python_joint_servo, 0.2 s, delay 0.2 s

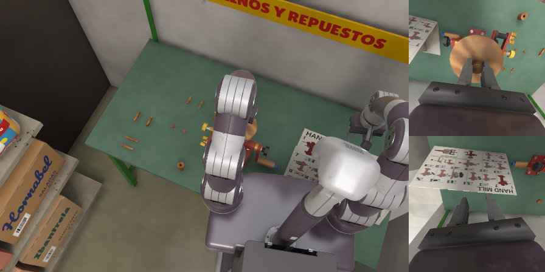R joints 6 0 7 134 0 40 -6, 311 -216 381, 0 0 -100, 0 100 0, 40. L joints -5 7 24 122 0 28 -9, 341 165 307, -2 0 -100, 24 97 0, 23. Torso joints 816. Base. Camera -248 146 1515, 39 10 -91, 17 -99 -4
right.servo_j([0.107, 0.000, 0.114, 2.337, -0.001, 0.690, -0.105])
right.gripper.move(0.040)
left.servo_j([-0.085, 0.115, 0.422, 2.126, -0.006, 0.495, -0.157])
left.gripper.move(0.023)
torso.move(0.816)
base.move(0.000, 0.000, 0.000)

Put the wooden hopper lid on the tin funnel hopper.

left.servo_j([-0.086, 0.123, 0.420, 2.119, -0.006, 0.505, -0.156])
left.gripper.move(0.044)
